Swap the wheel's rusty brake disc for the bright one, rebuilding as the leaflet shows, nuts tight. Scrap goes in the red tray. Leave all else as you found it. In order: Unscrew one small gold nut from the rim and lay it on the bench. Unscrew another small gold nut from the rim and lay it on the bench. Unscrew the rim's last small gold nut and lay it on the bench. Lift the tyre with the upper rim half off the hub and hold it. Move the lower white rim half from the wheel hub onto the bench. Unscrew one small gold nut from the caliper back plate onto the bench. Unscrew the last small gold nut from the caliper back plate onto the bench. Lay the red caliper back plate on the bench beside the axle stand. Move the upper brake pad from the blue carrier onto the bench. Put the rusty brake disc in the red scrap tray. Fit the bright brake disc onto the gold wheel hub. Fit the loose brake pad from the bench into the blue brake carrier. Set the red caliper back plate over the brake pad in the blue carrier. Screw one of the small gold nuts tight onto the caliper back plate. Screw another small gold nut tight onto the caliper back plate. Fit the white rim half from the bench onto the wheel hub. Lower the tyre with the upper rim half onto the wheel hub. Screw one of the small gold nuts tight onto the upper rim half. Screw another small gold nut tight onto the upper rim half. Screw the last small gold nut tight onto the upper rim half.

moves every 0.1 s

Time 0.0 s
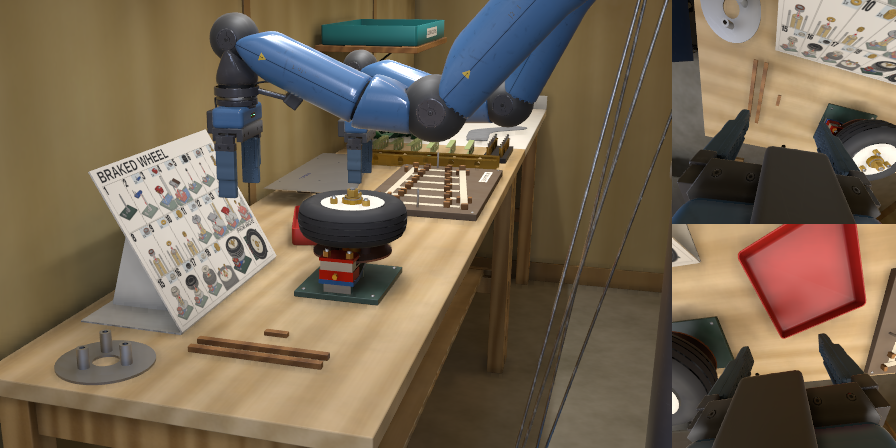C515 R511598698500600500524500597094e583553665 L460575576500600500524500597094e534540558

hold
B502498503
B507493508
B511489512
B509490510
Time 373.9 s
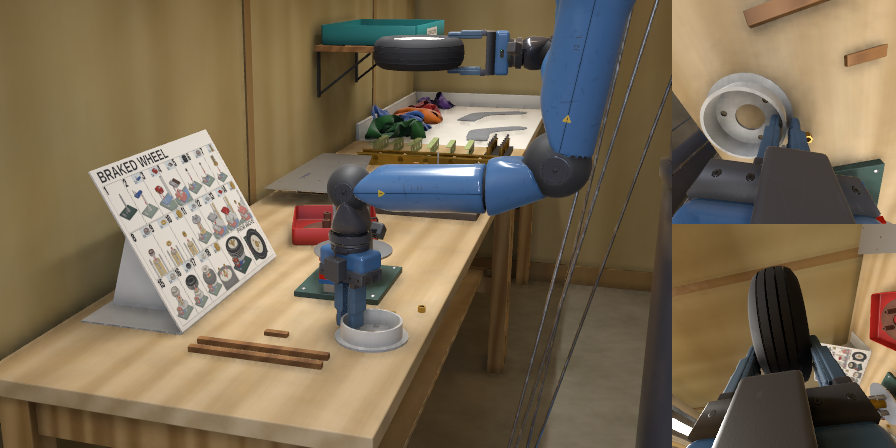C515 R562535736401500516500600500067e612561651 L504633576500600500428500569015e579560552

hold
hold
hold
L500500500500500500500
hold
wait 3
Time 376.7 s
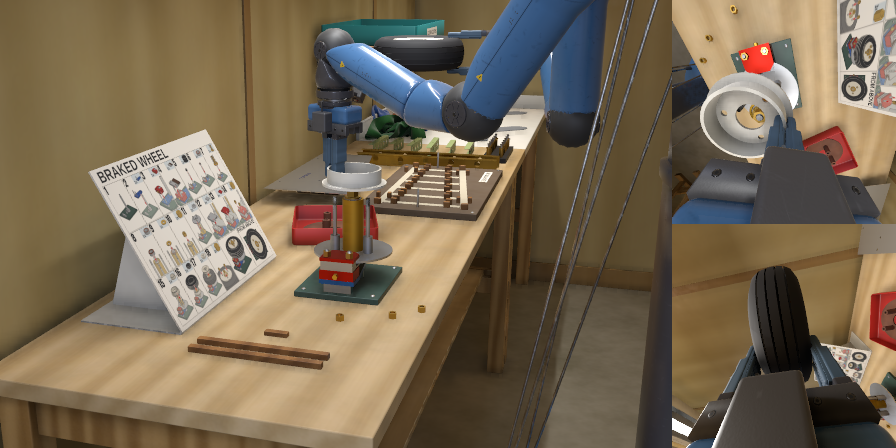C515 R562535736401500516500600500067e612561651 L498584641500600500425500566005e553545585

L500500507
hold
L501498498500499500500
hold
L501499499
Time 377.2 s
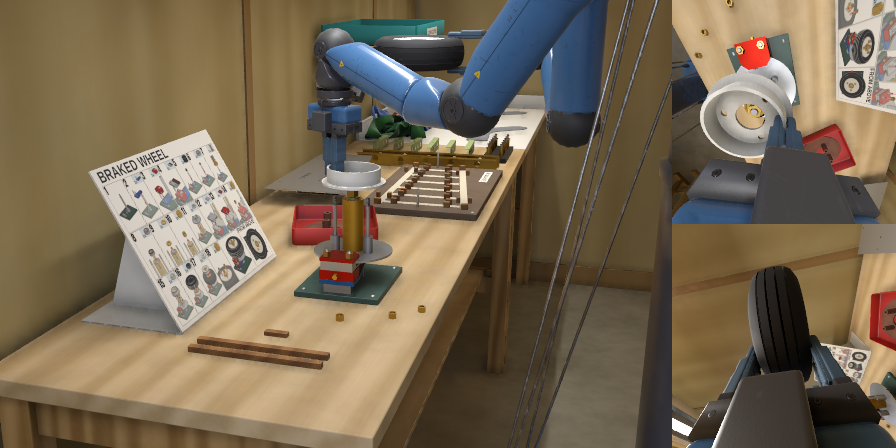C515 R562535736401500516500600500067e612561651 L498584643500600500424499565005e552544586

hold
hold
hold
L500504499
L499509499
L500510499
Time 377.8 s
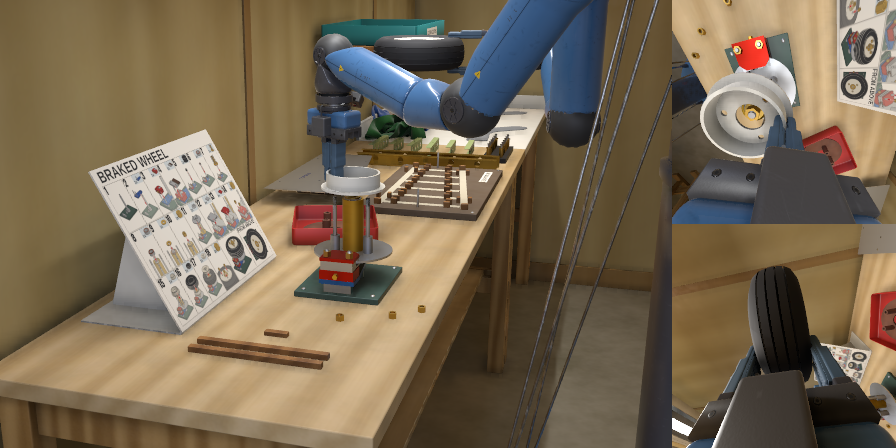C515 R562535736401500516500600500067e612561651 L497587643500600500424499565005e552544586

L501508500
L501507499
L501505499
L501504499
L501505499
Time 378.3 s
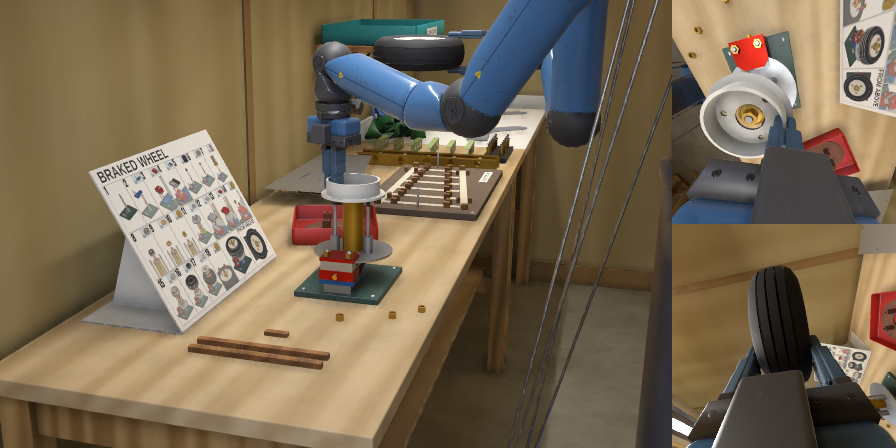C515 R562535735401500516500600500067e612561651 L497591643500600500424500565005e552544586

L500507499
L500505500500500500500
hold
hold
hold
L501501499
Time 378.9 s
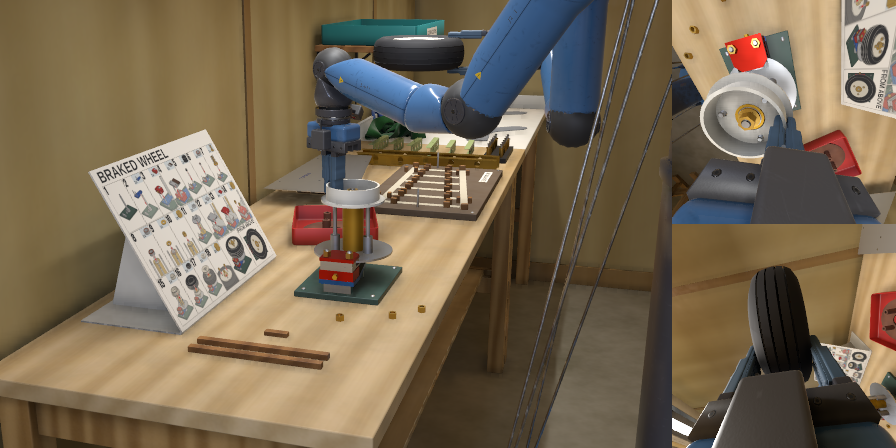C515 R562535736401500516500600500067e612561651 L497593643500600500424500565005e553544586

L501503499
L501504499
L501504499
hold
hold
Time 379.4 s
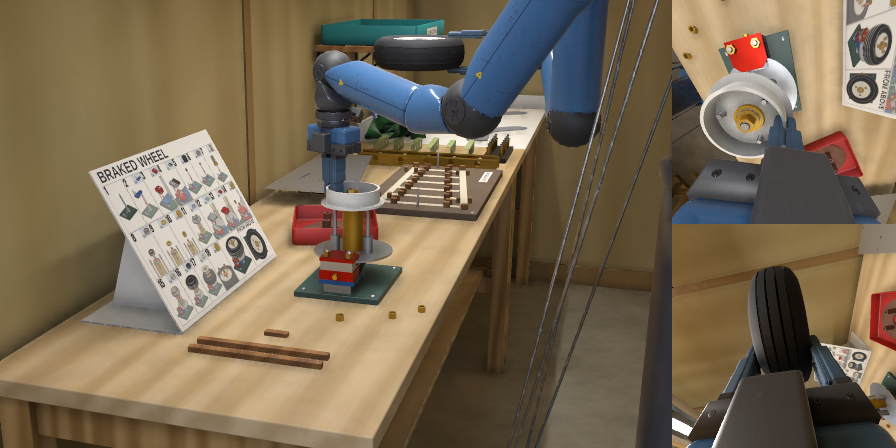C515 R562535735401500516500600500067e612561651 L497594643500600500424500566005e553544586

L501502499
L501501499
hold
hold
L500500499500498500500
L500500498500496500500
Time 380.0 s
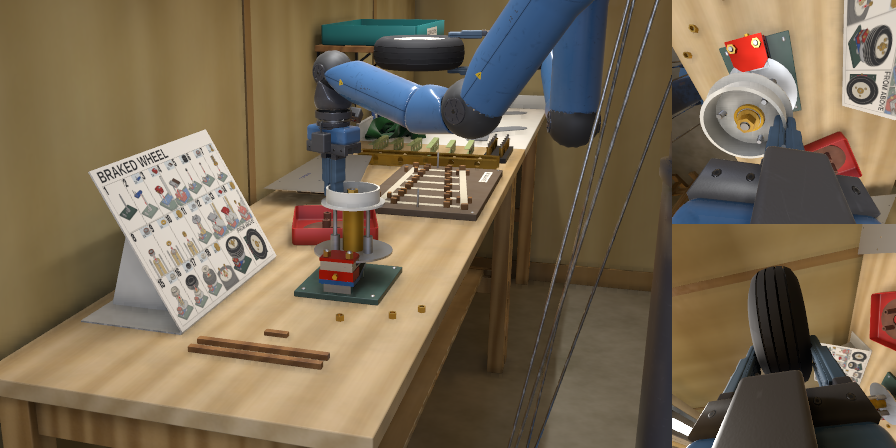C515 R562535735401500516500600500067e612561651 L497594643500600500423500564005e553544586

hold
hold
L501500500500501501500
L502500501500503501500
L502500501500505500500
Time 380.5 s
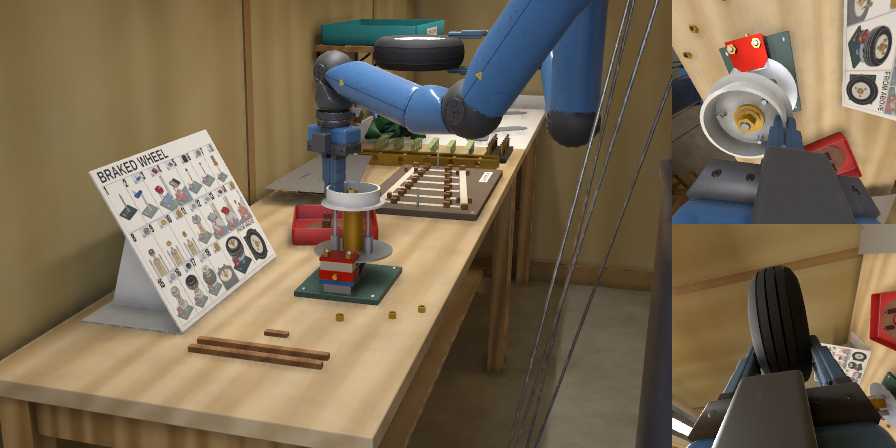C515 R562535735401500516500600500067e612561651 L497594643500600499424500566005e553545586

L502500501500505500500
hold
hold
L500499499501498500500
L499499498501496500500
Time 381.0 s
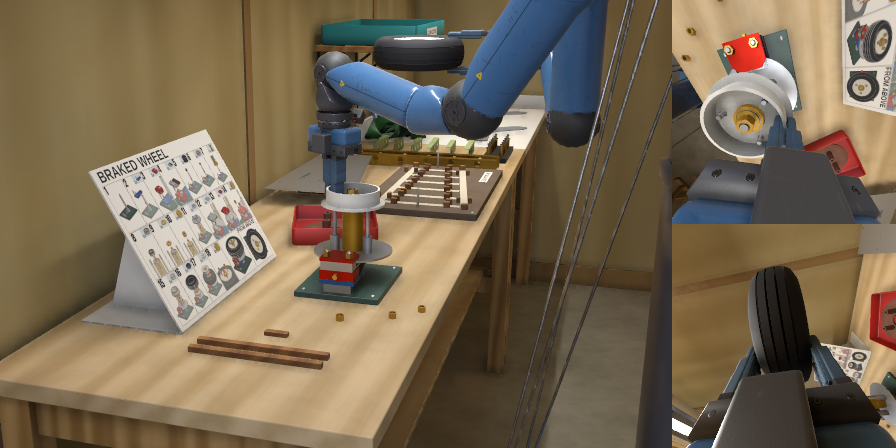C515 R562535736401500516500600500067e612561651 L497595643500600500425500567005e553545586

hold
L500500499
hold
hold
hold
L501508500
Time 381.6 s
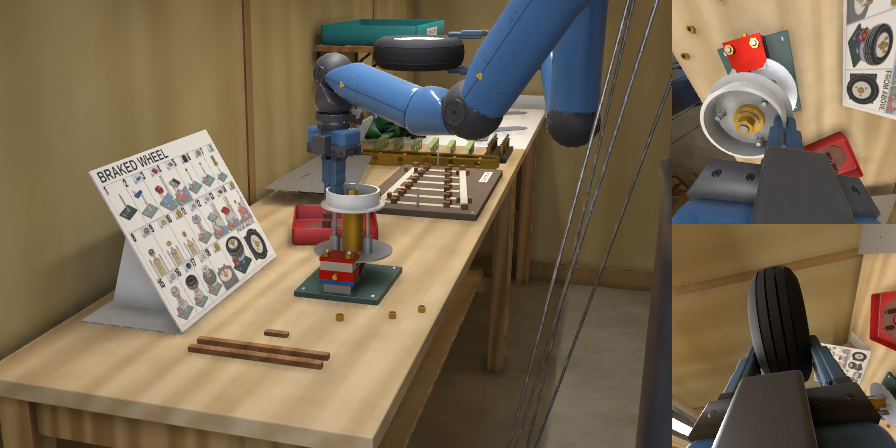C515 R562535736401500516500600500067e612561651 L497595643500600500425500566005e553545585

L501518500
L501523499
L501523499
L501519499
L501513499
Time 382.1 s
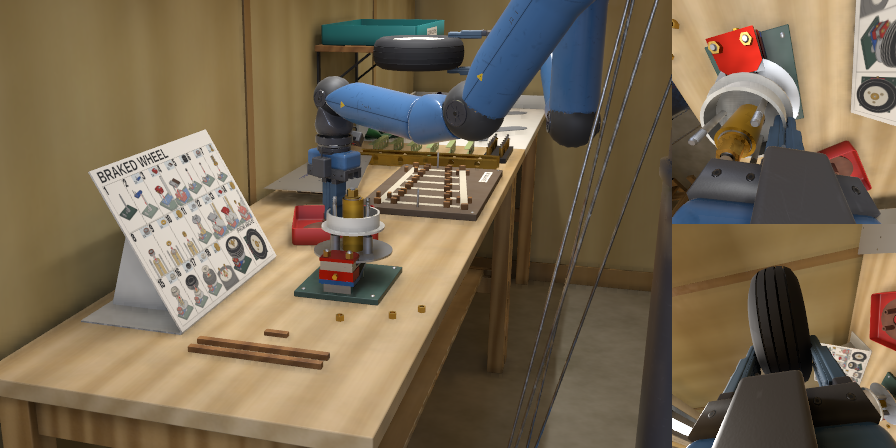C515 R562535736401500516500600500067e612561651 L497607643500600500424500566005e553545585

L501506499
hold
hold
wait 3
L500499499500500500510
L500499499500500500508
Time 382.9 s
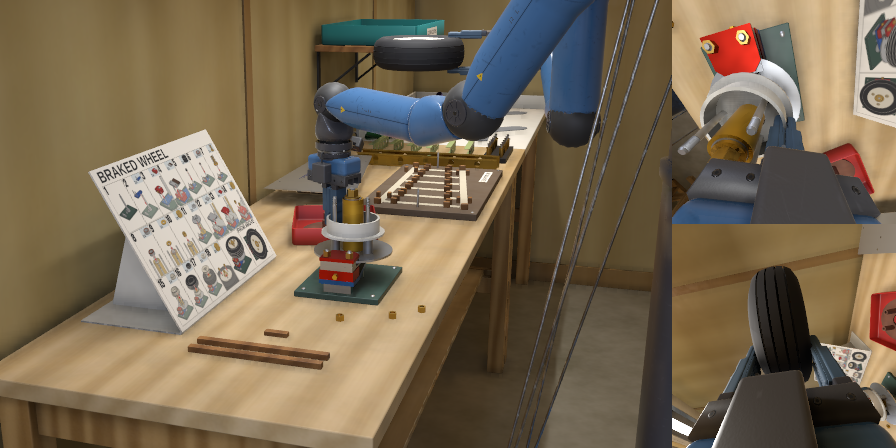C515 R562535736401500516500600500067e612561651 L497609643500600500425500566005e553545585

hold
hold
hold
L501500499
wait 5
R493500493500497503500 L500490499
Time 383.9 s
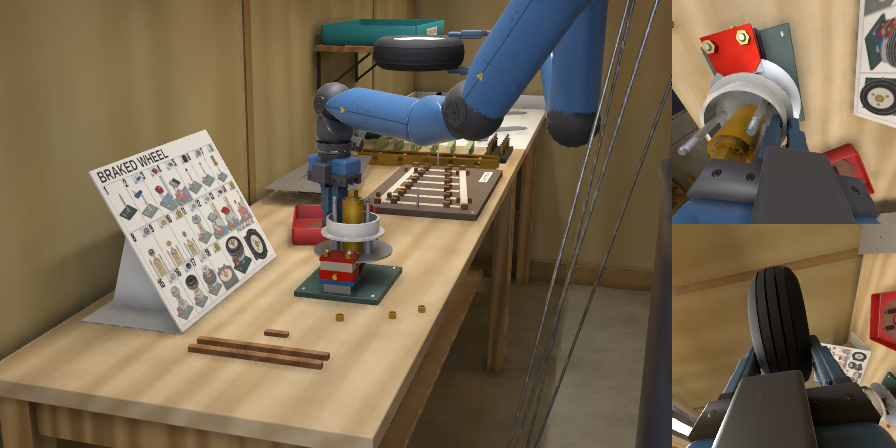C515 R562535736401500516500600500067e612561651 L497609643500600500424500566013e553545585

R484504486500494503500 L500480499
R476508481501491503500 L500475499
R472510477501490503500 L501473498
R467513473501488503500 L501471495500502500500
R464516469500487503500 L501470489500505500510
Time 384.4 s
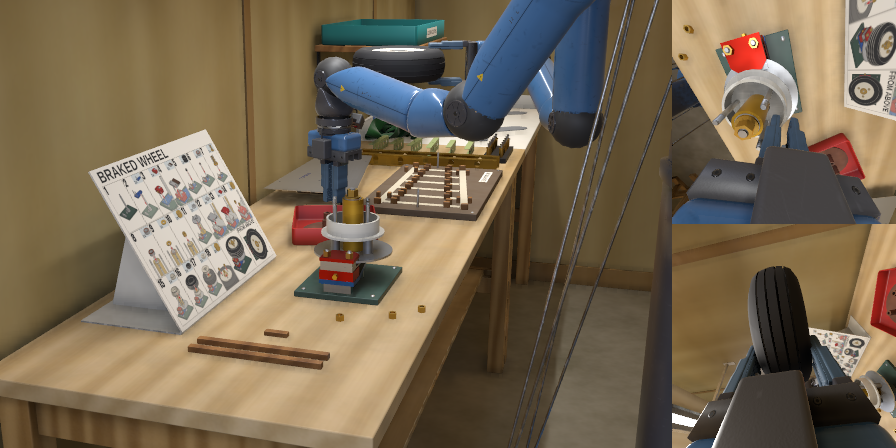C515 R548541726400500499500600501067e612561648 L497595642499600500425499566013e553545585

R464516466500486503500 L501474475500509500500
R466516464500485503500 L502481461500513500500
R469517461500485503500 L503491451500514500500
R472517459500485503500 L503500445500514501500
R476518457500485503500 L503507444500514501500
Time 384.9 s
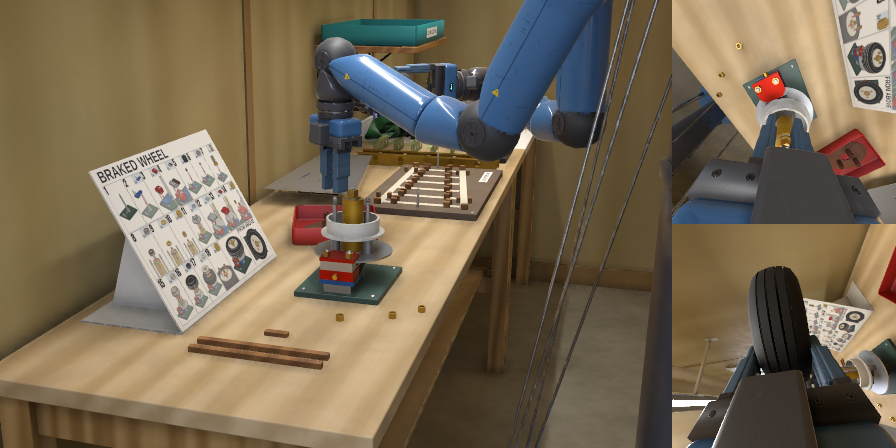C515 R529552706404500472500600501067e614561648 L498587621498600501442498581023e559552573

R478518455500485503500 L504512445499515500500
R482518454499485502500 L504519449499517499500
R485518453499484502500 L503527453499517499500
R489518451499484503500 L503535459499515499500
R493517450499485503500 L503541466499513500500
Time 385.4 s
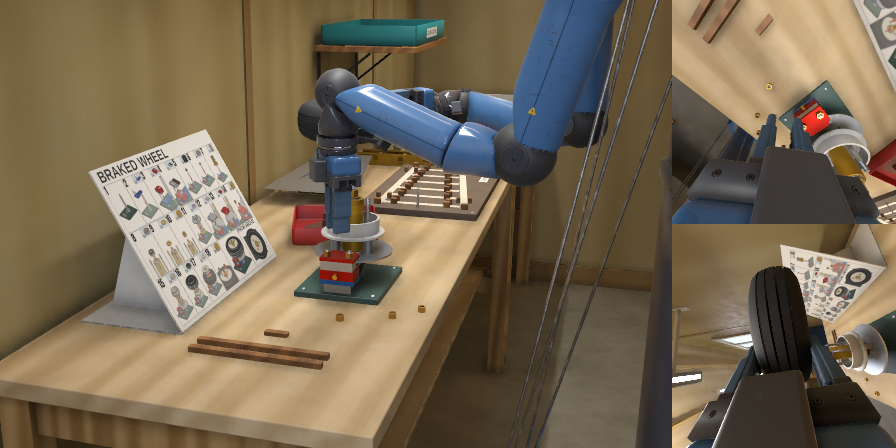C515 R518564681417500445500600501067e615561649 L499600595500600501469499595023e569558559

R496517450499486502500 L502543476499511500500
R499516450499486502500 L502542484499509500500
R500515452498487502500 L501536491500507500500
R501514457498488502500 L501530495500506501500
R502515466498489502500 L501522499500504501500
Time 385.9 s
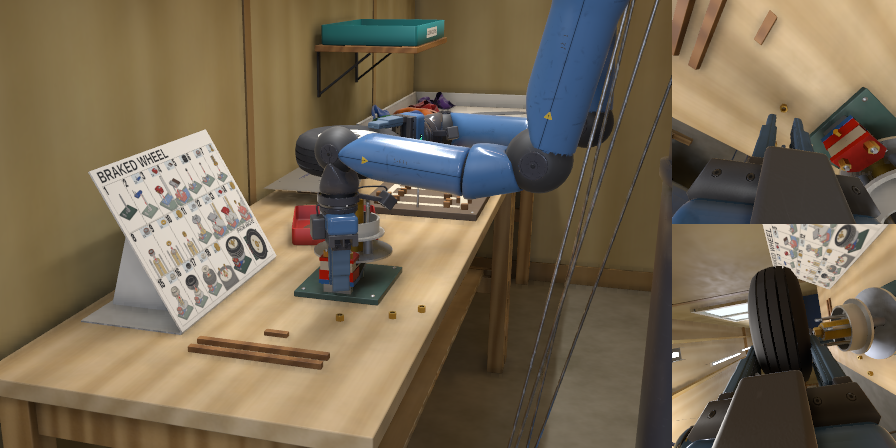C515 R516574655433501426500600502067e618560649 L499621586500600500485500599023e573559555

R502516475498492502500 L501515500500503500500
R501517485498496502500 L500506500
R501519492
R501521497 L501499500
R502521498
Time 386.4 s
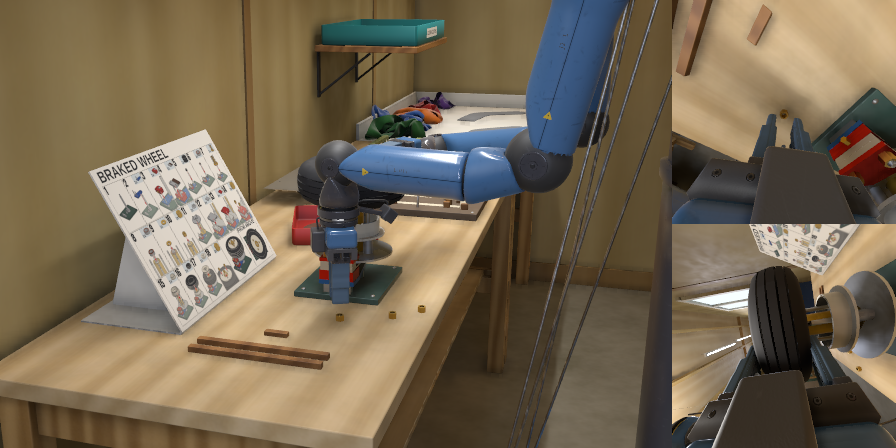C515 R516586647439501421499600502067e616561651 L499625586500600500488500599023e573559555

R501517499
R501513500
R501506500
hold
hold
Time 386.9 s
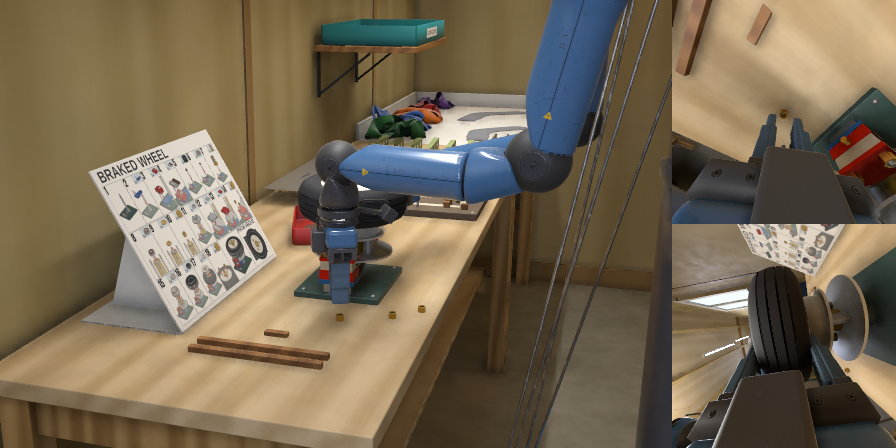C515 R516593647439502421500600502067e614561653 L499626586500600500487500599023e573559555

L501502500500508500500
R501497500497500502500 L501505500500517500500
R501497500496500501500 L501507500500524500500
L500508500500527501500
L500508500500525501500
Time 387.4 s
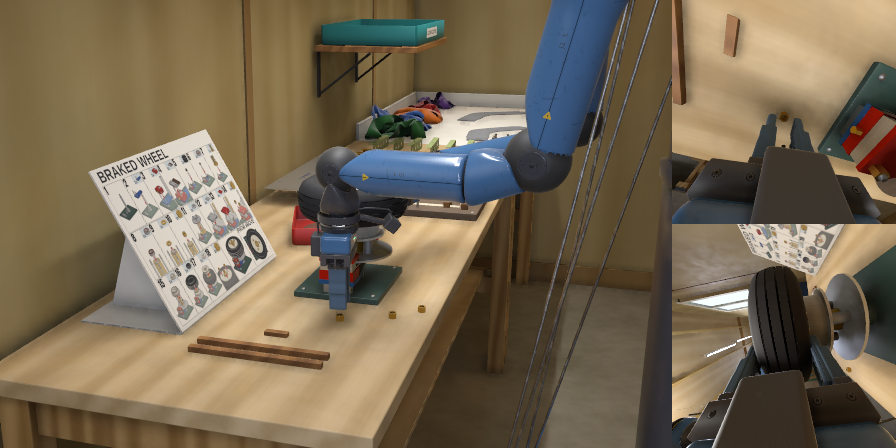C515 R517593647439501421500600501067e614561653 L499629587500600500520500598023e573559555

L501509500500519500500
R501497499497500502500 L501510500500511500500
L501510499
L501506499
L501502500500500500477
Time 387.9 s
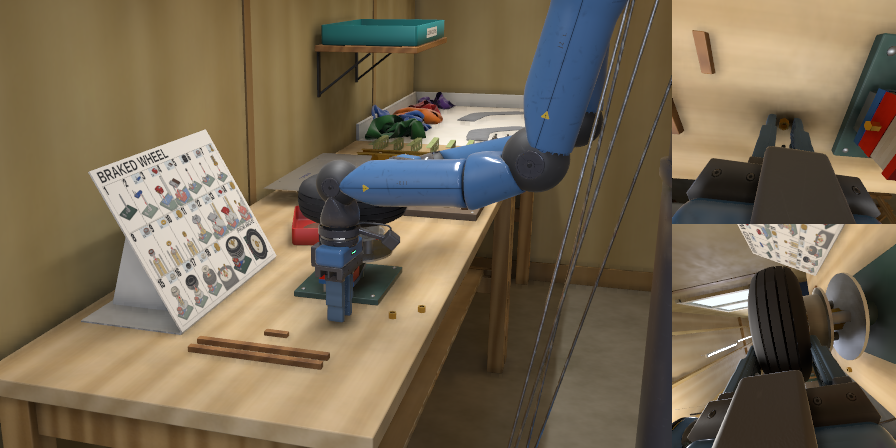C515 R517593647439500421500600500067e614561653 L500634586500600500538500592023e572559556

hold
hold
hold
hold
hold
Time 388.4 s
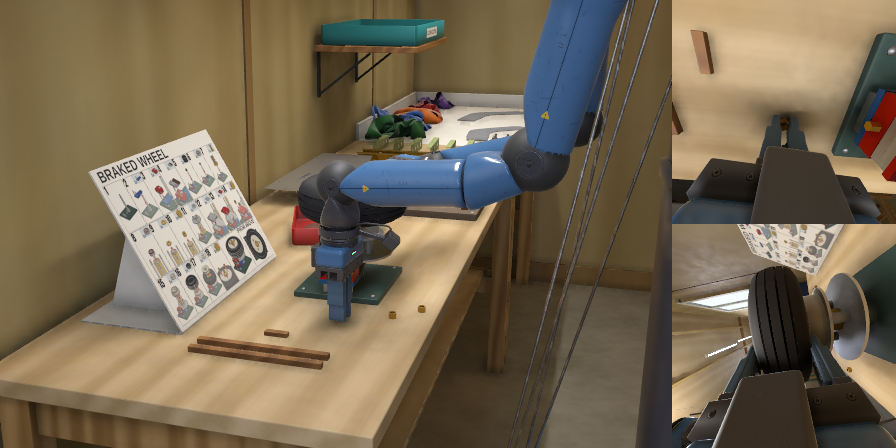C515 R517593647439500421500600500067e614561653 L500634587500600500538500592012e572559556

hold
hold
L500490500
L500480500
L500471500
L500464500
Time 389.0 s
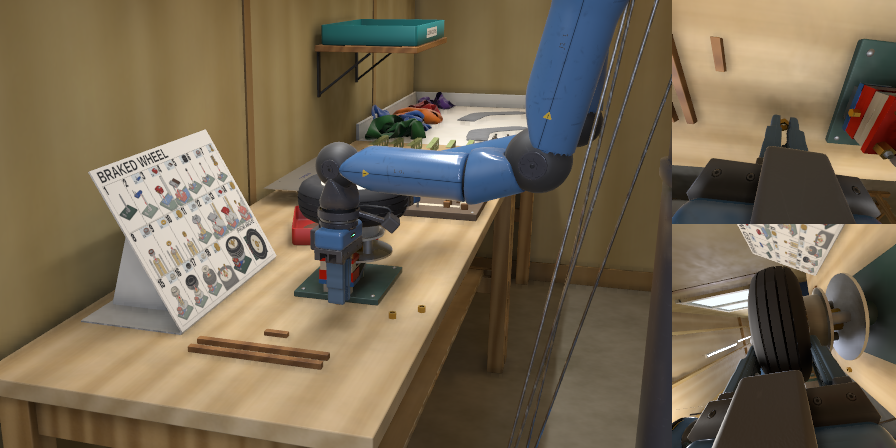C515 R517593647439500421500600500067e614561653 L499624587500600500538500592012e573559555

L499457502
L498452503
L495449505
L492449508500499500500
L488449513502494503500
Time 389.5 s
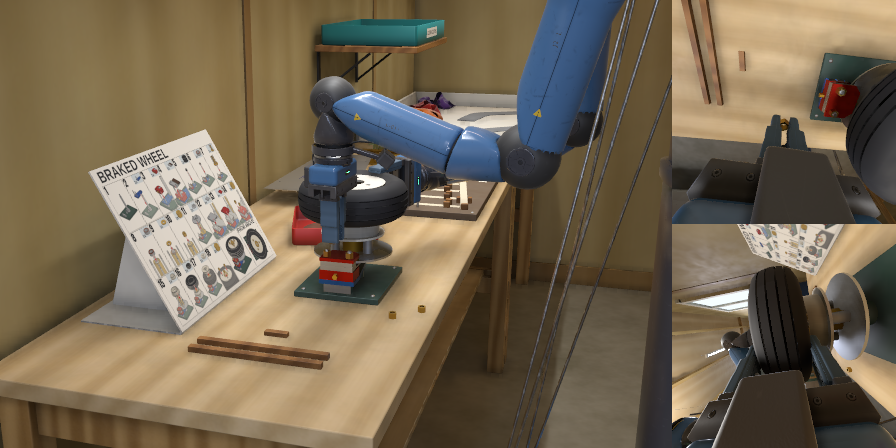C515 R517593647439500421500600500067e614561653 L496597590499600501537500593012e569558557

L484452517504487506500
L478459523506478505500
L472466529507470503500
L468478534506466497500
L468490538504465490500
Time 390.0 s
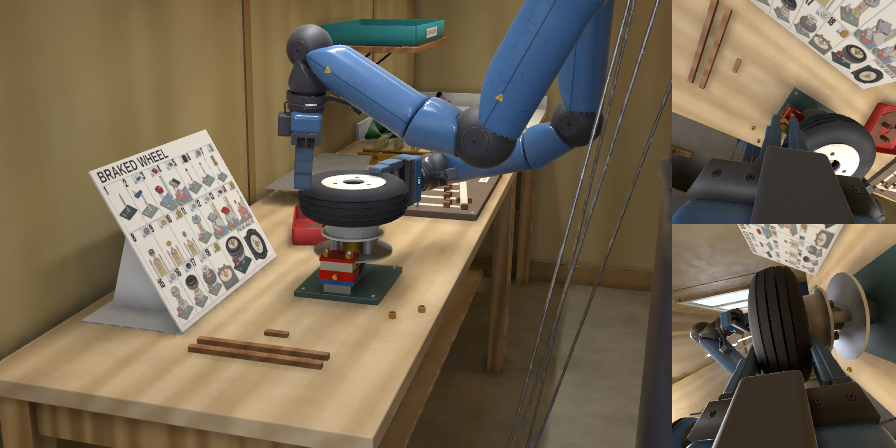C515 R517593647439500421500600500067e614561653 L482580605495600508487492599012e554552566

L474497541501463485500
L483499541500459483500
L500499536502456486500
L515498530504455492500
L526499522505454495500
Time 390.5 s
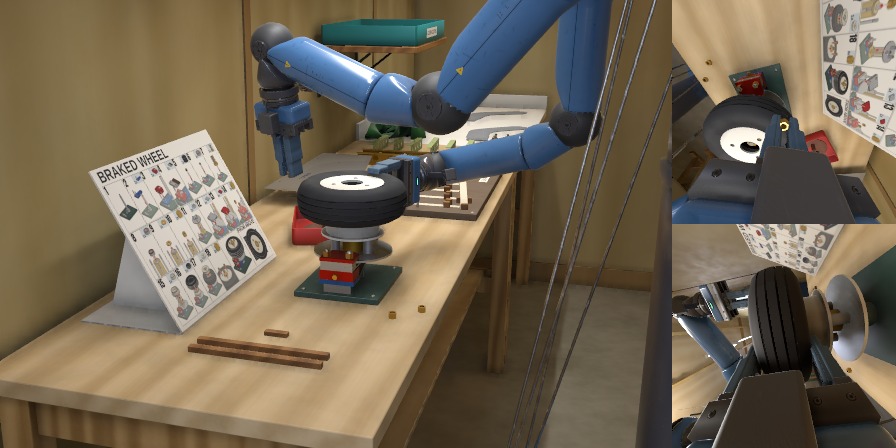C515 R516593647439500421500600500067e614561653 L480579625511598515419500559012e540541577

L532499515506454497500
L538499510507454498500
L543499507507456498500
L543500504506461499500
L541500502505467500500
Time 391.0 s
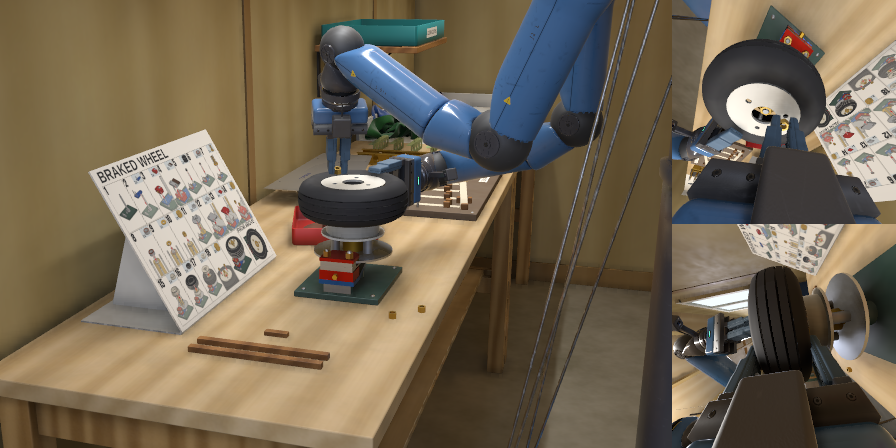C515 R517593647439500421500600500067e614561653 L501579629494595530401499483012e561554569

L535499500504474500500
L528499498503480500500
L521500498502486500500
L514500499501491500500
L507500499
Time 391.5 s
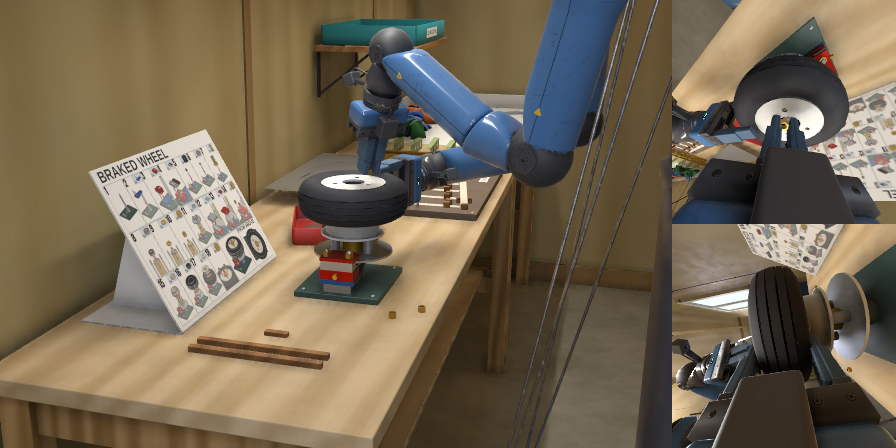C515 R517593647439500421500600500067e614561653 L513579628485594531411500455012e575559562

L502500500500499500500
hold
hold
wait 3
L501500500
L502500501
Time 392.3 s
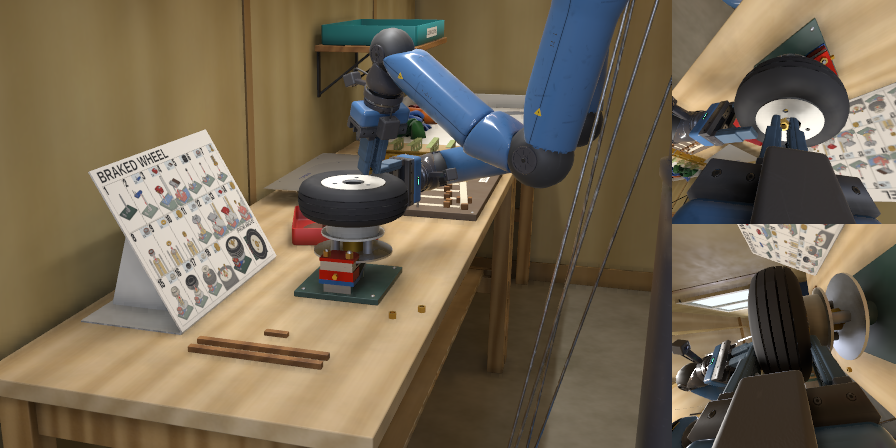C515 R517593647439500421500600500067e614561653 L513579629485594531411500455012e575559561

hold
L501499500
hold
hold
R498494497503499498500
R496493495507499494500
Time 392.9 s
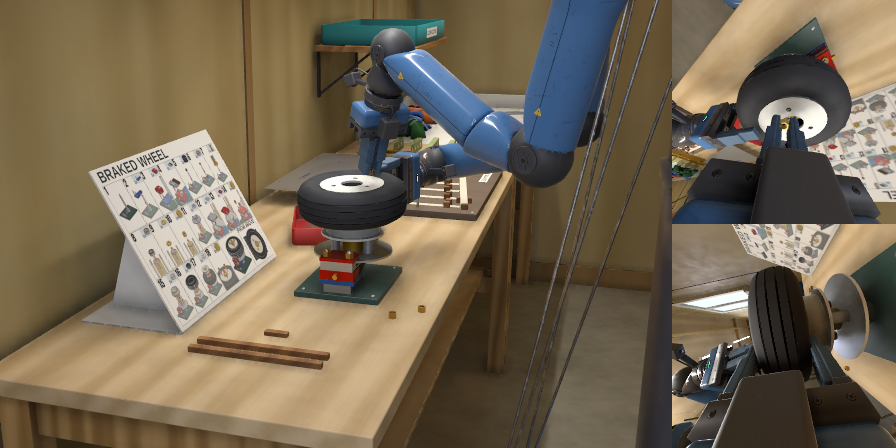C515 R516592646440508421505600506067e614561652 L513579629485594531411500455012e575559562

R497495496504500497500
R500499498499500501500
R501501500
R500501500
R501499501
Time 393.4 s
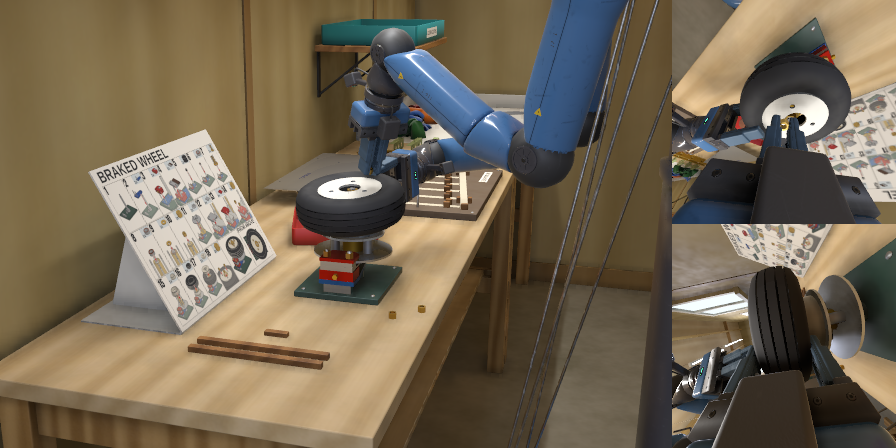C515 R515593646440512421508599509067e615561652 L513579629485594531411500455012e575559562

R503498502
R503498502
R503498502
R503499503496500503500
R502501502494500505500
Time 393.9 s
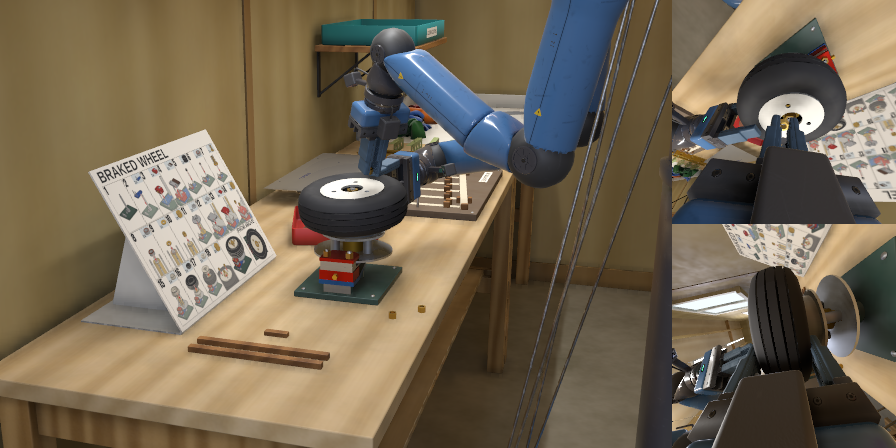C515 R516594647440509421506600507067e614561652 L513579629485594531411500455012e575559562

R501502501494500505500
R502502501494500504500
R502502501494500505500
R502502500494500505500
R501500499
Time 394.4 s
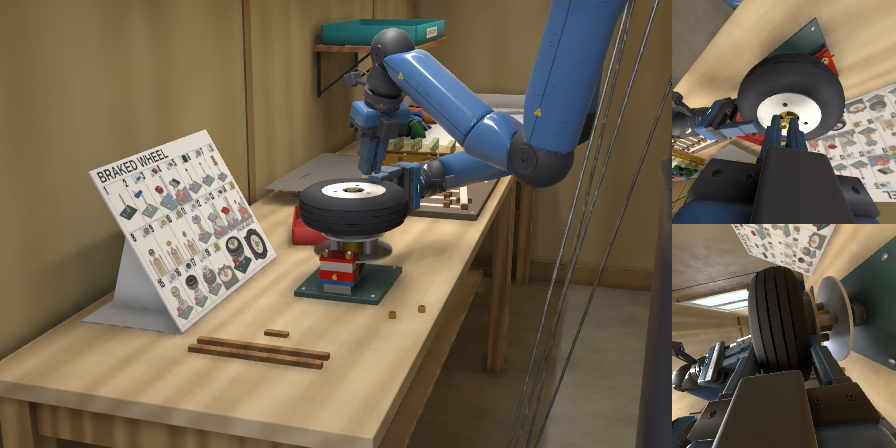C515 R517597648439500420500600500067e611561654 L513579629485594531411500455012e575559562

R500499498
R500498498
R500497498
hold
hold
hold
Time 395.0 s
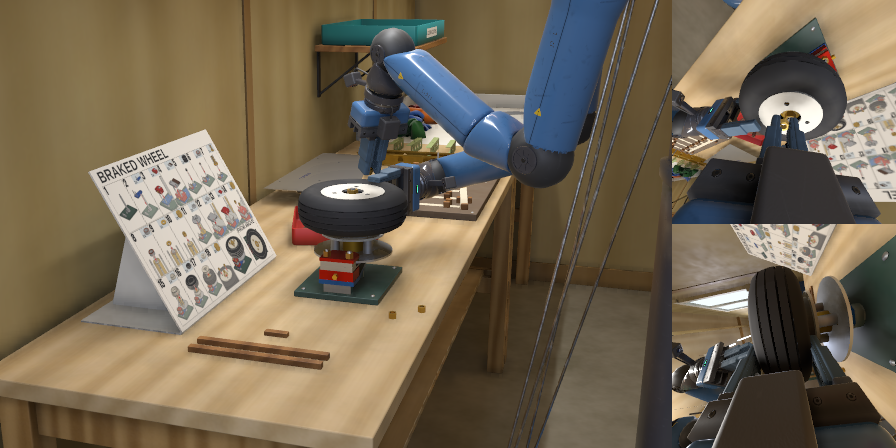C515 R516597647439501420501600500067e611561654 L513579629485594531411500455012e575559562

R501497500497499502500
R500498499
R500499499
R500501500
R500502500
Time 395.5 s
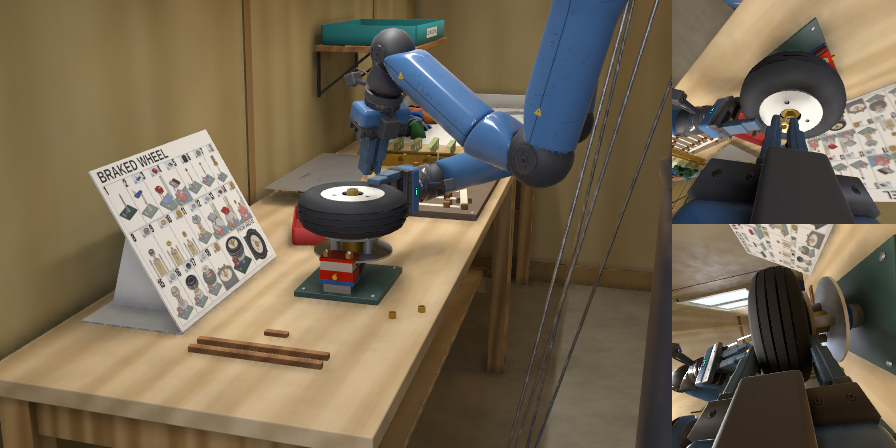C515 R516599647440500420501600500067e610561655 L513579629485594531411500455012e575559562

R501501499
R501502499
R501503499
R501504499
R501504499
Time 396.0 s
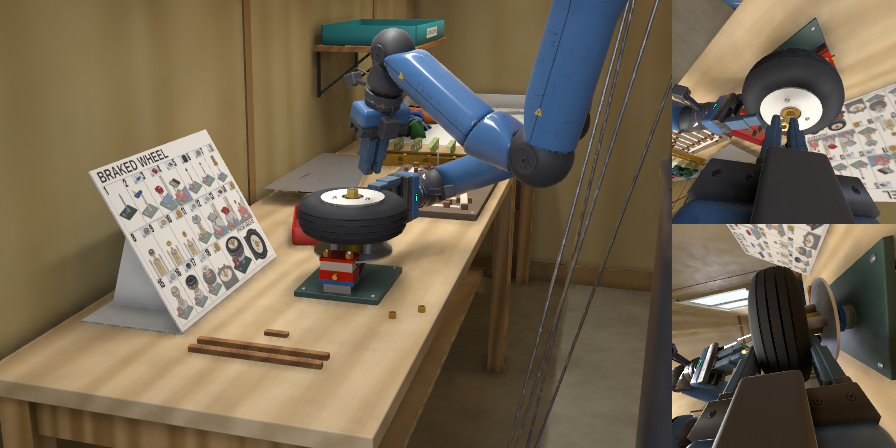C515 R516602647440499420500600499067e609561656 L513579629485594531411500455012e575559562

hold
R500499500
hold
hold
hold
R500496499
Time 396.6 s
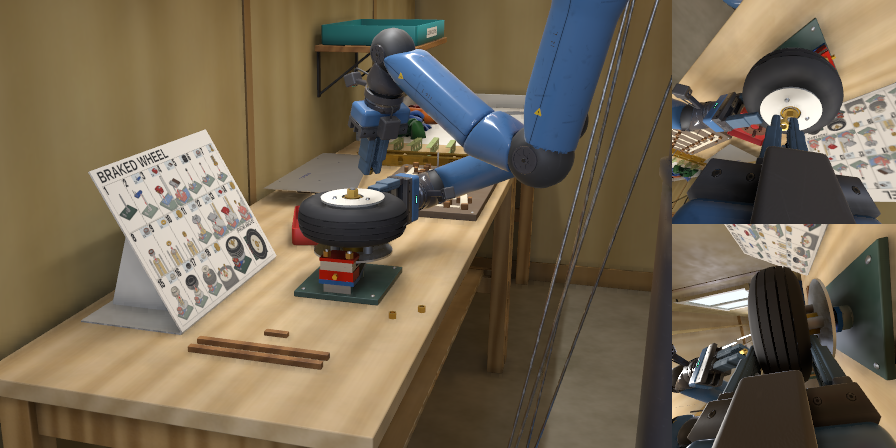C515 R516603647440500420500600499067e608561657 L513579629485594531411500455012e575559562

R499496499
hold
R500496498
R501496498498500502500
R501497498
